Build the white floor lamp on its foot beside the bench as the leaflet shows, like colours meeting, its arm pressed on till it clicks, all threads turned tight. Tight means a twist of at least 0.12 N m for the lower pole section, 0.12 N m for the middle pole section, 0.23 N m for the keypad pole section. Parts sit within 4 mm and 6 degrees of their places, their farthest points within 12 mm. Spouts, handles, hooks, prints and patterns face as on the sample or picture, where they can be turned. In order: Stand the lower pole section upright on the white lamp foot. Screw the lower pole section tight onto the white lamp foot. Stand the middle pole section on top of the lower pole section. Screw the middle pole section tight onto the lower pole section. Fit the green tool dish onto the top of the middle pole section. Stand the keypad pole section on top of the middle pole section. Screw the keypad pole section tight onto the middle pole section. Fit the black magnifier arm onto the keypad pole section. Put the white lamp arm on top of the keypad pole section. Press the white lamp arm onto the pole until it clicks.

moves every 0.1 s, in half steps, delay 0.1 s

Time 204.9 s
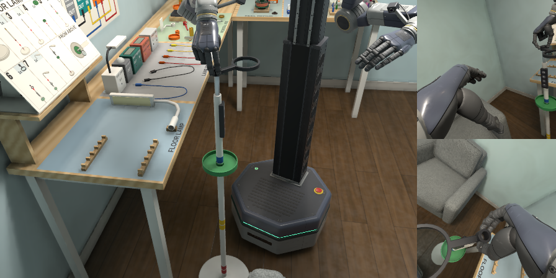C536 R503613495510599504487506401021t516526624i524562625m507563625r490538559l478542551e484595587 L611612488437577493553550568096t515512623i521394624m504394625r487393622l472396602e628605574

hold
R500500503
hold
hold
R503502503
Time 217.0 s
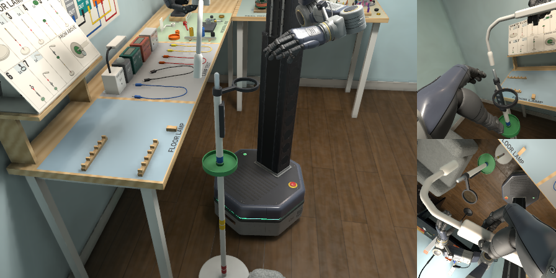C536 R490571539598509483489599492016t514531624i523562625m505562625r490543556l478542551e449576619 L553612511437577512571550549096t515512623i521394624m504394625r487393622l472396602e595604588

R522490505511516483500
hold
hold
R500500503500500500500
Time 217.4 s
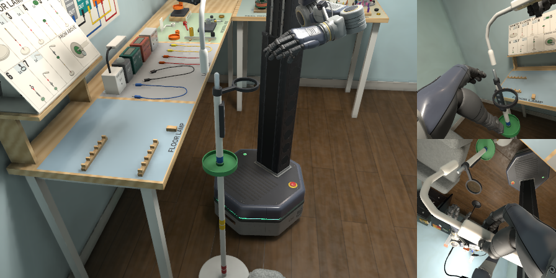C536 R495566539596500472500600501016t514531624i523562625m505562625r490543556l478542551e450579620 L553612511437577512571550549096t515512623i521394624m504394625r487393622l472396602e595604588

hold
Rm500484493r499497501
hold
Rr500497502
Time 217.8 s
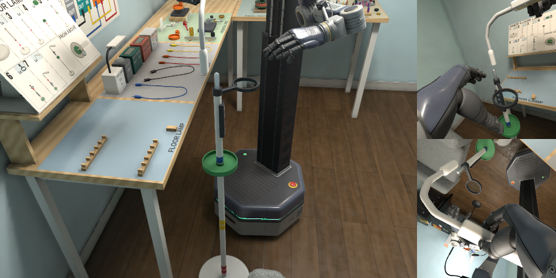C536 R495567539596500472500600501016t514531624i523562625m505562625r490542556l478542551e450579620 L553612511437577512571550549096t515512623i521394624m504394625r487393622l472396602e595604588

Rr500497502
hold
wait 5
R523500507
R545502512499500502500
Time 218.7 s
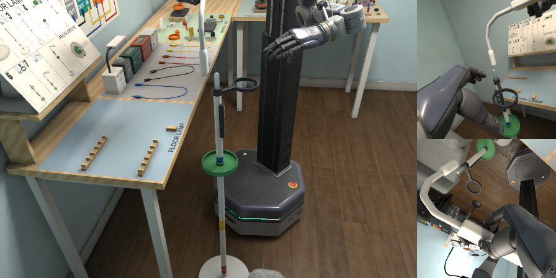C536 R495567539596500472500600501016t514531624i523562625m505562625r490538558l478542551e450579620 L553612511437577512571550549096t515512623i521394624m504394625r487393622l472396602e595604588

R548508514
R539510512499498502500
R522508508500498503500
R506506502
